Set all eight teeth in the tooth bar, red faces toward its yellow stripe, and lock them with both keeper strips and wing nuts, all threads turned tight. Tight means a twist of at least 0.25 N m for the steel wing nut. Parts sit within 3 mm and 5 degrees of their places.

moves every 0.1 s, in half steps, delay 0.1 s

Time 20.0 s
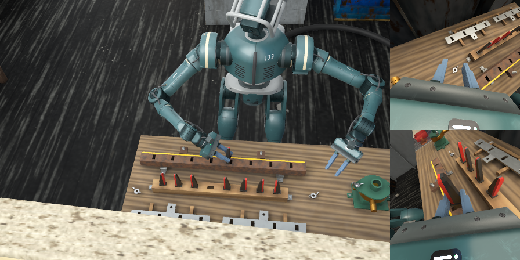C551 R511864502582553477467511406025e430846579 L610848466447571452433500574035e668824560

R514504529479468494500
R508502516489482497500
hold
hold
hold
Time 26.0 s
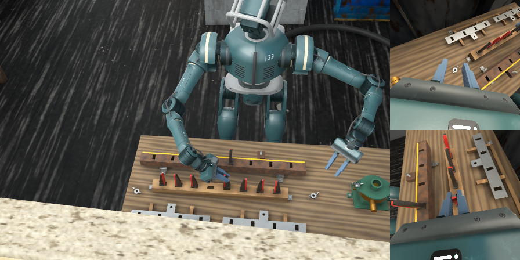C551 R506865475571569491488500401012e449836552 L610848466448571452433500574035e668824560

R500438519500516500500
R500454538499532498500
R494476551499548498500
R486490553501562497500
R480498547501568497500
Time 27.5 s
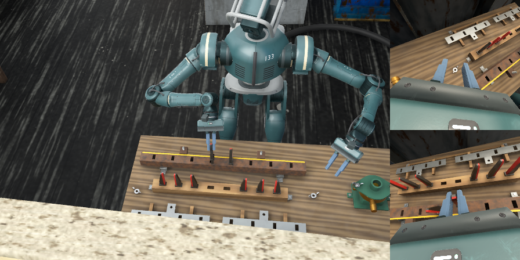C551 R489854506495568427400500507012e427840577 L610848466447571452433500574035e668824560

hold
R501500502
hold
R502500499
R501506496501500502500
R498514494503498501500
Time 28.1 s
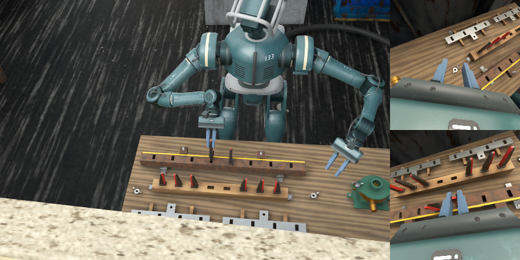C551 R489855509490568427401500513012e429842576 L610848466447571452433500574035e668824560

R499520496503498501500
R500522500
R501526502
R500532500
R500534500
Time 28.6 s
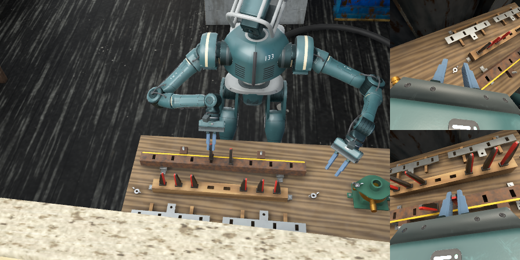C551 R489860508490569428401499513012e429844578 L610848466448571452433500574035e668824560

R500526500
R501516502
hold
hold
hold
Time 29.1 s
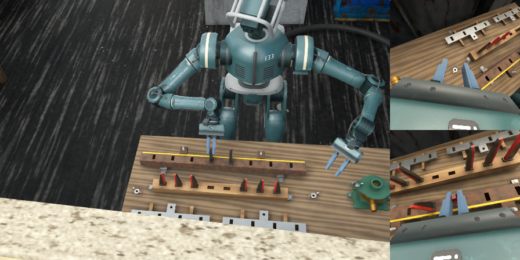C551 R488866508490568428401499513012e428846580 L610848466448571452433500574035e668824560

R500502500502500499524
hold
hold
hold
R500500500
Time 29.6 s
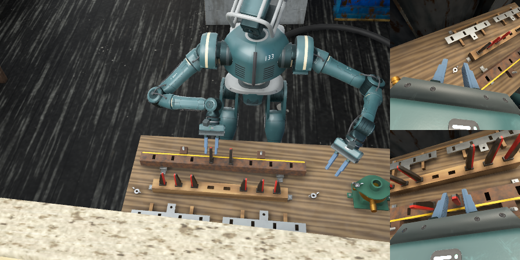C551 R489866508490569428401499513033e428846580 L610848466448571452433500574035e668824560

hold
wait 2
R499476485
R500450468500498500500
R520440451500486500500
R546444443497470499500
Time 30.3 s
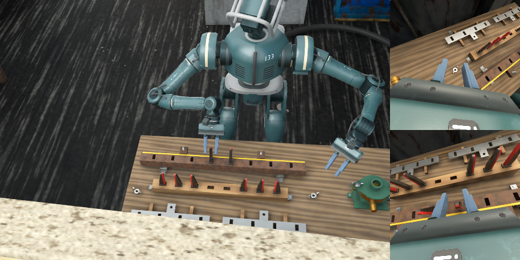C551 R489860504491569428401499511036e429844577 L610848466448571452433500574035e668824560

R577462441497452499500
R602484445497438499500
R611496446497432499500
R613498448497430499500e535488455
R612498450497430497500e544484449
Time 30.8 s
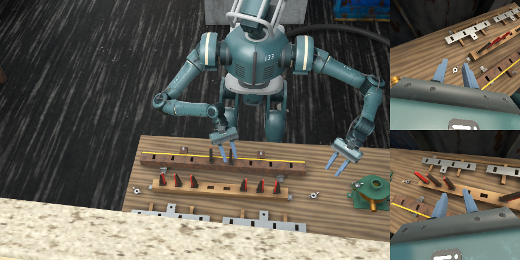C551 R513853488528568433408500461036e437841565 L610848466448571452433500574035e668824560

R615500451497430497500
R613506452497430497500
R609512453497432499500
R599518456497436499500
R592524461499440498500
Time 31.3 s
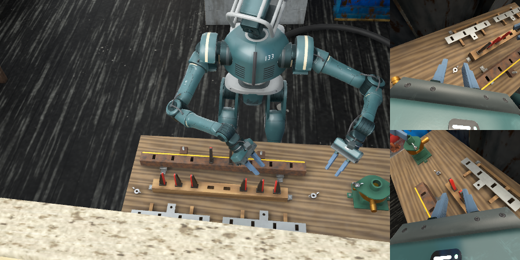C551 R542855475564567462449500414036e454837549 L610848466448571452433500574035e668824560

R579526465499448498500
R568522471497456499500
R547516482497470499500
hold
hold
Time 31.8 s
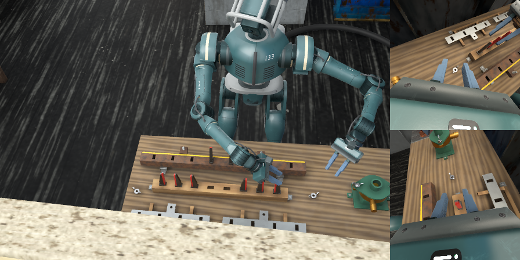C551 R559860468575566489486500401036e482831539 L610848466448571452433500574035e668824560

hold
R500502500
hold
R500502500
R500502500
hold
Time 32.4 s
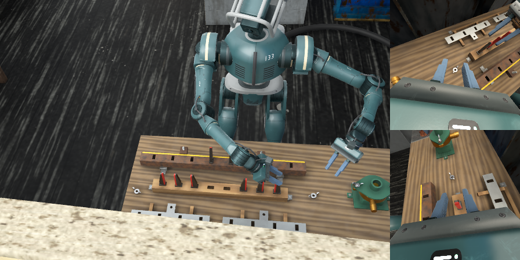C551 R560860468575566489486500401036e482831539 L610848466448571452433500574035e668824560

hold
R500504500
R501524502501498502500
R501546504
R503554501
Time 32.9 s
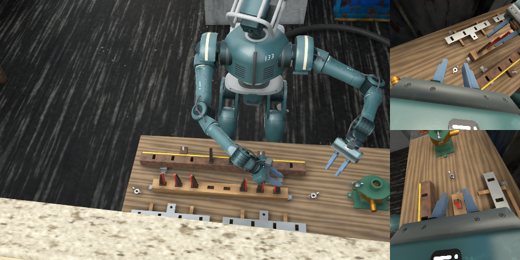C551 R560862468574566490487500401036e483832539 L610848466448571452433500574035e668824560

R500548500
R500528500
hold
hold
R500498500500498500464
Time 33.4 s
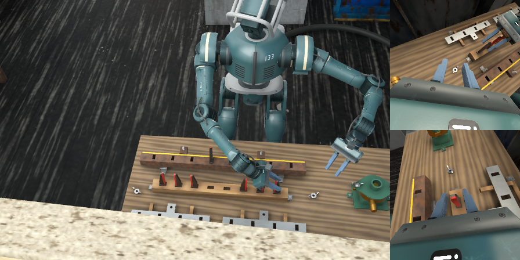C551 R560872468574566490487500401036e485835540 L610848466448571452433500574035e668824560

hold
R500500500
hold
hold
hold
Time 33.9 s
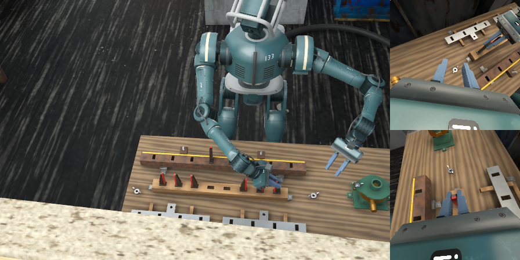C551 R560872468574566491488500401012e485835540 L610848466448571452433500574035e668824560

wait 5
R499500498
hold
hold
hold
R500474500
R500446500
R501426502
R499426504500502500500
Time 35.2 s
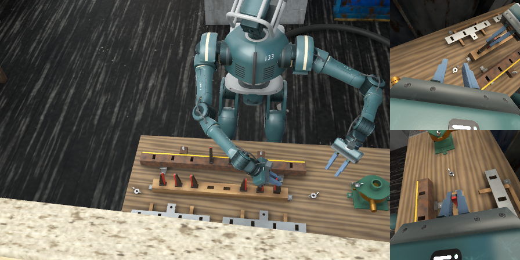C551 R560865468574566491488500401012e484833539 L610848466447571453433500574035e668824560

R497436518500516500500
R497454535500532500500
R489476548500544500500e420528525
R483492550502554499500e428536532
R473498545501560497500e441530530
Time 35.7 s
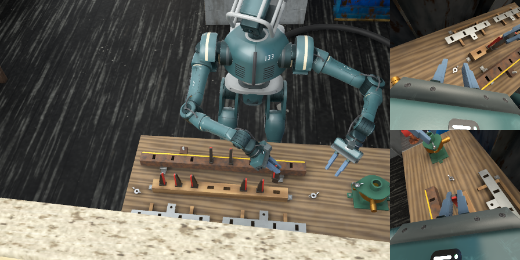C551 R558853476568567471461499408012e470832541 L610848466447571453433500574035e668824560

R464498537501564497500e456522525
R453498530501568497500
R447498524501570497500
R445498525502568499500
R446500528500568500500
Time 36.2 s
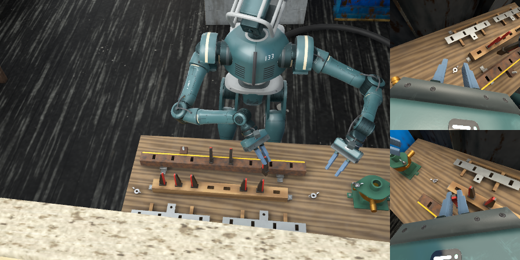C551 R546852484539566436415500447012e459839548 L610848466447571453433500574035e668824560

R448502540500570500500e520512497
R453506556500570500500e523490486
R465506564500562500500e522468476
R479506564500548500500e525466475
R488506546502530499500e520476483
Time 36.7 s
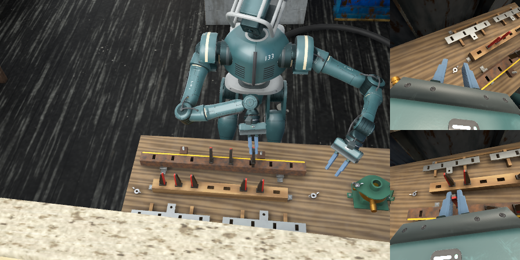C551 R534853498497565424400500505012e463838546 L610848466448571453433500574035e668824560

hold
R499500503501504502500
hold
hold
R501506502501498502500
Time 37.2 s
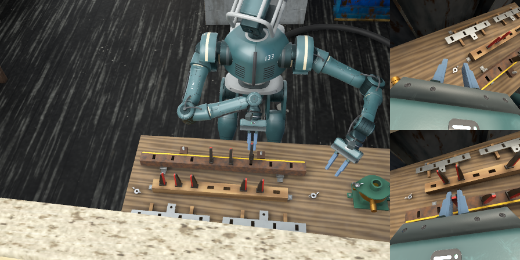C551 R533854502489565425401500514012e466835544 L610848466448571452433500574035e668824560

R501516504e496494499
R501520504501498502500e493488498
R501522502e493488498
R500528500e493490498
R500534500e494484496
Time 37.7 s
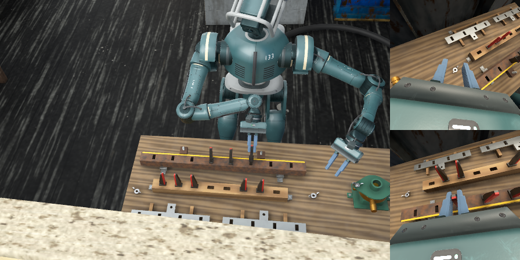C551 R533859503490566425401499513012e465834544 L610848466448571452433500574035e668824560

R500532500e496480495
R501528502e498480494
R501516502e499488496
hold
hold
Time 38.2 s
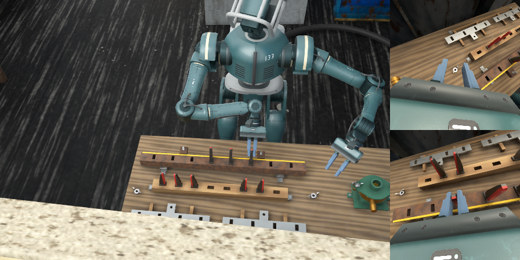C551 R533866503490566425401499513012e464830543 L610848466448571452433500574035e668824560

R500502500500500500524
hold
hold
R500500500
hold
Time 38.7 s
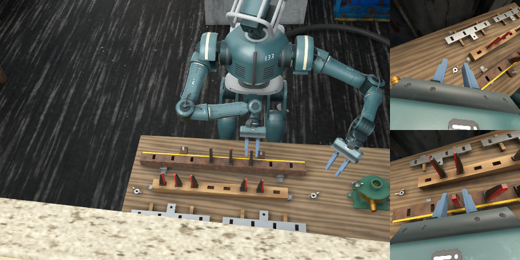C551 R533866502490565425401499513036e464830543 L610848466448571452433500574035e668824560

hold
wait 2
R498472488e497462491 L463504504500512500500
R494446475502500499500e497422484 L424510506500526500500
R479432461509498501500e480412492 L395516507500536500500
R458438457518496504500e464434506 L382516507500542500500
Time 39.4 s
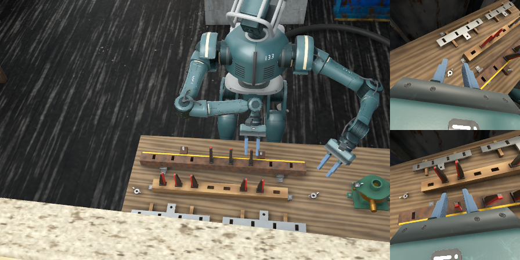C551 R532858499490566426401498512036e463822541 L599850467442571460443500582035e665826556

R424470462532490506500e432458525 L375516510500544500500
R395504470540484506500e413484542 L372514509499544498500e425524434
R383512478538476500500e405506557 L375512510499544498500
R380506483532470496500 L375506510500544500500
R382506488522468491500 L377514511500544500500
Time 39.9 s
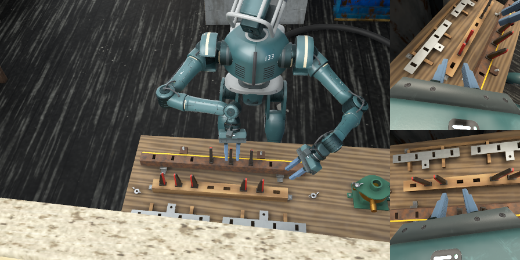C551 R507854490496586448400494496036e445812549 L565854469431571487481500598035e646832538

R383500490512468485500 L381518510500542500500
R382500493501468483500 L404520509500534500500
R380498495492468482500 L430518506500524500500
R383494497483470487500 L463510504500512500500
R381488497475474489500
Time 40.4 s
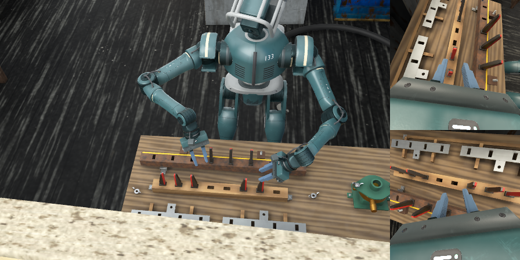C551 R478855488521587456405507470036e422815572 L540858471430571508512500599035e622833526

R382478501473476494500 L501500497498500501500
R387470504470480497500
R408470503473484501500 L502500499
R434476503480488503500
R465486503490494501500
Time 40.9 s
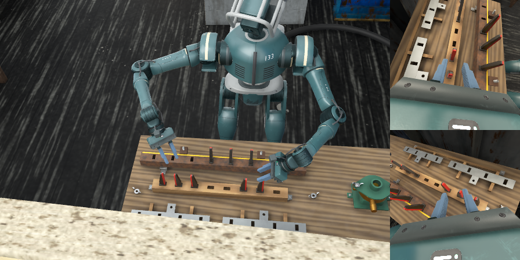C551 R446848489536572441414502449036e413816594 L539858471430571509513500599035e620833526

hold
hold
hold
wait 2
R502502499
hold
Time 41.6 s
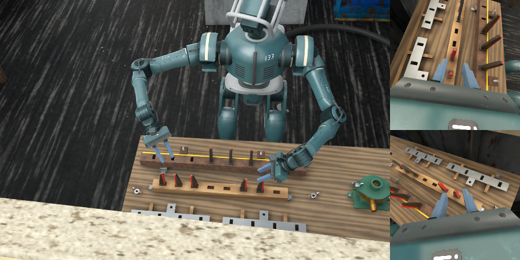C551 R443847489537571440415500447036e413815596 L539858471430571509513500599035e621833526

hold
hold
L503528495502498499500
L506556492502496499500
L506566494
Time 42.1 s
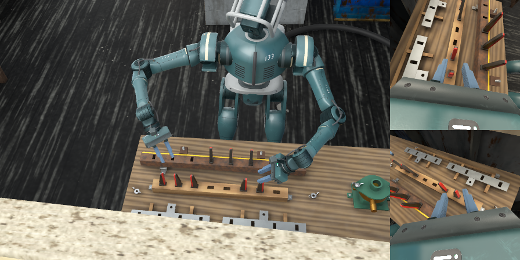C551 R444847489537571440415500447036e413815596 L539860471430571509513500599035e620834526

L503556497500498500500
L500532500
L500510500
hold
L500500500500500500465
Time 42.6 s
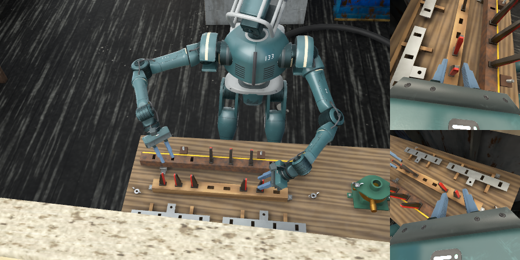C551 R444847489537571440415500447036e413815596 L540872470430571508511499599035e620838528

L500500500
hold
hold
hold
hold
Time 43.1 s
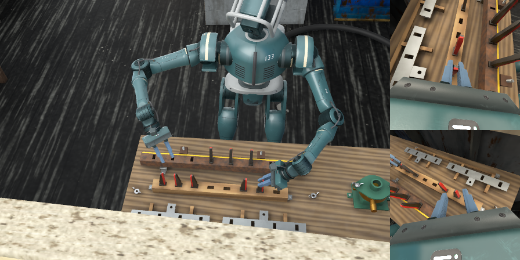C551 R444847489537571440415500447036e413815596 L540872470430571508511499599012e620838528

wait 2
L500474500
L500448500
L500428500
L503426503500498500500
L508436516500486500500
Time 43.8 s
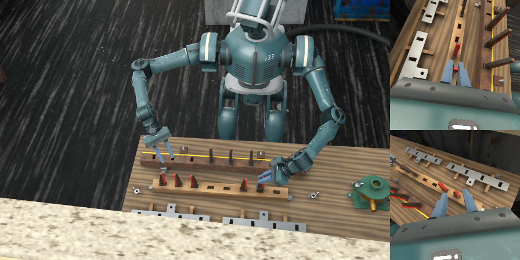C551 R444847489537571440415500447036e413815596 L540863470430571508511499599012e621834526

L515452531500472500500
L529474543500452500500
L540490546500438500500
L549498539501434502500
L557498525501434504500
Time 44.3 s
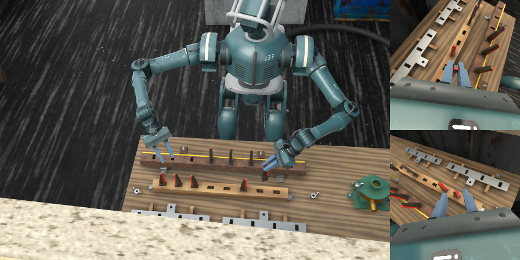C551 R444847489537571440415500447036e413815596 L545853477431572488483500599012e638833533

L563498513501432502500
L568498507501432502500
L569498511501432502500
L571498517501432502500
L569502530501432502500
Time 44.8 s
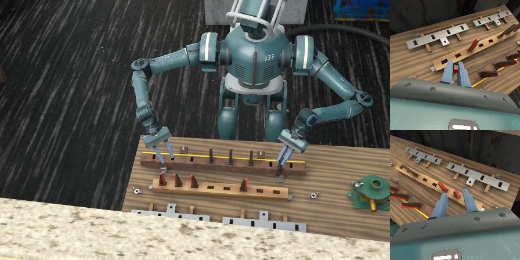C551 R444847489537571440415500447036e413815596 L561852482451571450428500570012e653832544

L567506543500432500500
L555506551500442500500
L538506551501458502500
L520506534501478502500
L506504513500492500500
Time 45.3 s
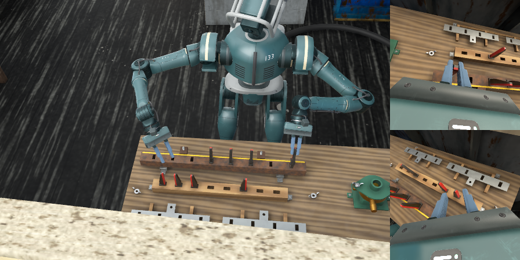C551 R444847489537571440415500447036e413815596 L579853494488570430401500517012e656834548

hold
hold
hold
hold
L497506505502500499500
L494514508504498499500
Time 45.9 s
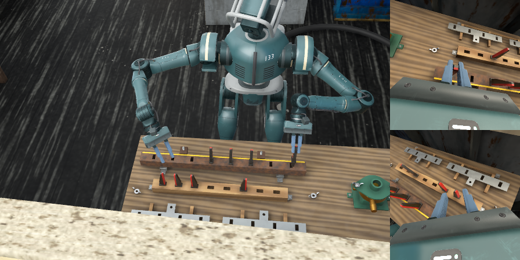C551 R444847489537571440415500447036e413815596 L579854496490571430401500513012e656835548

L494520508
L497524503
L498530501
L500534500
L500536500
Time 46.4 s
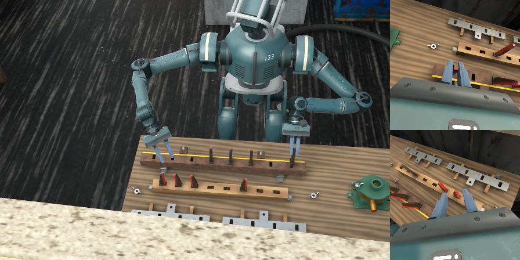C551 R444847489537571440415500447036e413815596 L578859497491572431401500512012e655838549

L501534502
L501520502
hold
hold
L500502500502500499524
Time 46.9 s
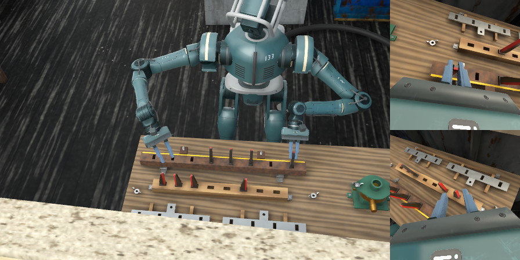C551 R444847489537571440415500447036e413815596 L579867497491571431401500512012e655840551

hold
hold
hold
hold
hold
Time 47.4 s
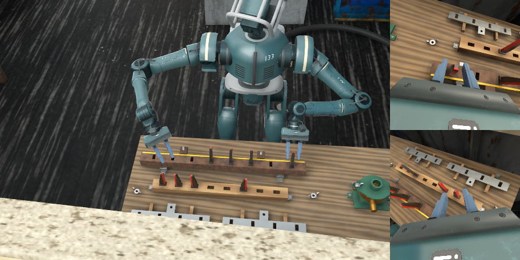C551 R444847489537571440415500447036e413815596 L579867497492572431401500512036e655840551

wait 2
L497476486
L492452471500502500500
L476440459498514501500
L455444454498530501500
L436466460498546501500
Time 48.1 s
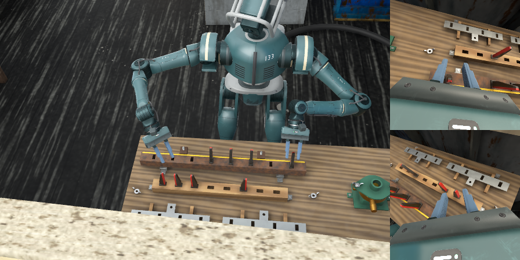C551 R444847489537571440415500447036e413815596 L575857490486572432402500520036e653837547

L422486467499560503500
L415496473497568503500
L416498475497568503500
L414502476497568503500
R500500500 L417504477497568503500
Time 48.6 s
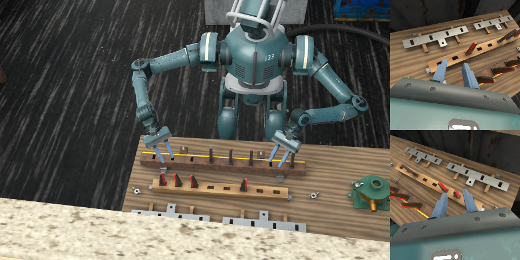C551 R444847489537571440415500447036e413815596 L554854482450570449428499569036e648835540

L417510479497570503500
L422514480499568503500
L423518479499568503500
L424520481497568503500
L431520483497562503500
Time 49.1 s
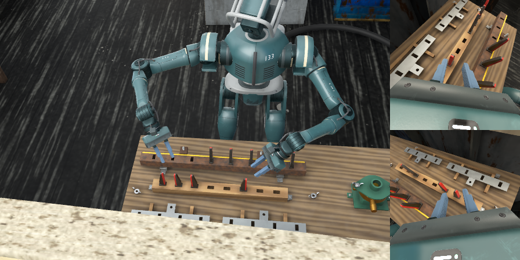C551 R444847489537571440415500447036e413815596 L532857475427567489484498599036e631835530

L445518487497550503500
L470510491497528503500
L492504496498508501500
hold
L502502499500500500500
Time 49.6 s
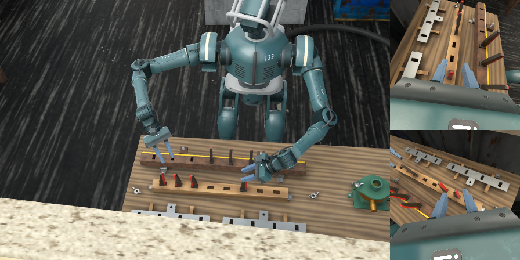C551 R444847489537571440415500447036e413815596 L522860473425566510513500599036e611834524

hold
hold
L499524496500498500500
L496548495502496499500
L497556497502496499500
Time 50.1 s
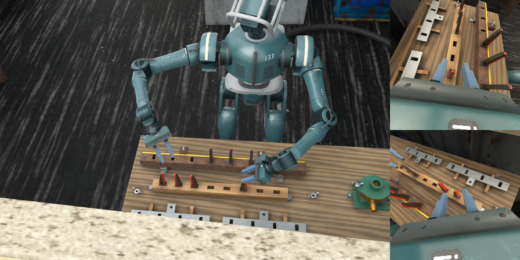C551 R444847489537571440415500447036e413815596 L522864473425566510513500599036e611835524

L499546498
L499528498
L500510500
hold
L500500500500500500464
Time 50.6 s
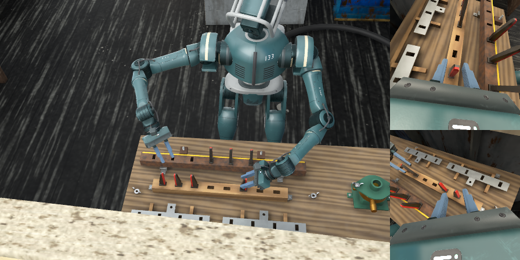C551 R444847489537571440415500447036e413815596 L522872472425566509512499599036e609839526

hold
L500498500
hold
hold
hold
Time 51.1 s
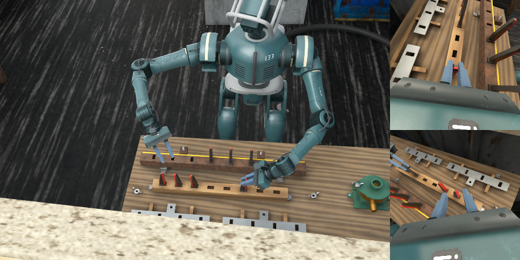C551 R444847489537571440415500447036e413815596 L522872472425566509512499599012e609839526

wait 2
L500474500
L500448500
L500428500
L503428503500496500500
L508438518500484500500
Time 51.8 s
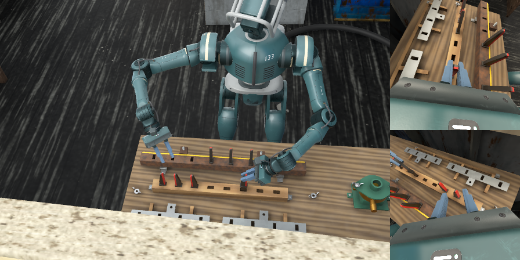C551 R444847489537571440415500447036e413815596 L522861472425566509511499599012e610835524

L513452534500470500500
L525476544500454500500
L535492547500442500500
L544498542501436502500e579508535
L548498530501434502500
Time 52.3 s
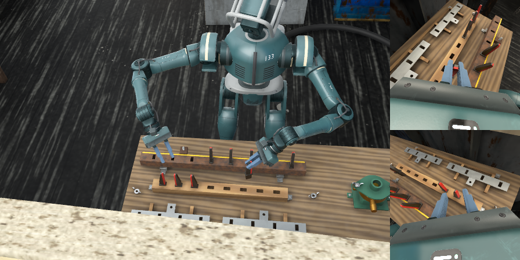C551 R444847489537571440415500447036e413815596 L527853480427567483478500598012e629833529

L554498516501432502500
L556498509501432502500
L561498511501430502500
L563500517501430502500
L561502532501430502500
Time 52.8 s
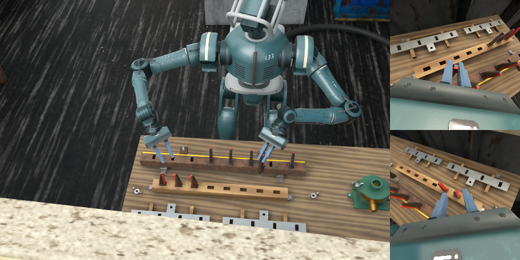C551 R444847489537571440415500447036e413815596 L544853487454566440421500561012e639836535

L560504548499432503500
L551506557499442503500e475518494
L535508556501456502500e476498485
L518506536502476499500e483490487
hold
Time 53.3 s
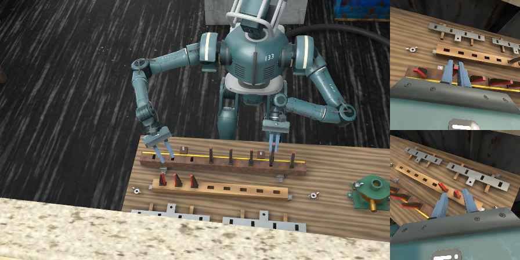C551 R444847489537571440415500447036e413815596 L556854500488565425401499515012e635840534

hold
hold
L500498500
hold
L500502500500498500500
L497510497501496497500e496496493
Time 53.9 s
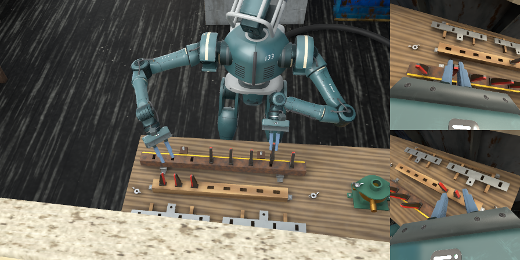C551 R444847489537571440415500447036e413815596 L557854500489566425401500514012e634839534

L495518497e493488492
L496520499e501490496
L500524500502500499500e506494500
L500530500e508490499
L498536501e508486497
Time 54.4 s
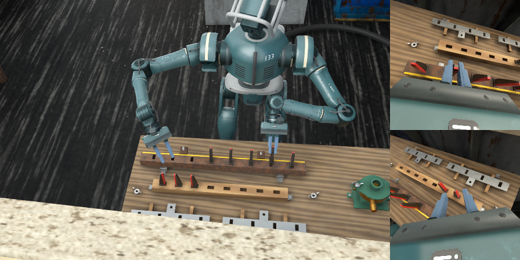C551 R444847489537571440415500447036e413815596 L556860500492567426401501512012e633838533

L500534500e508484497
L500526500e505486496
L500512500
hold
hold
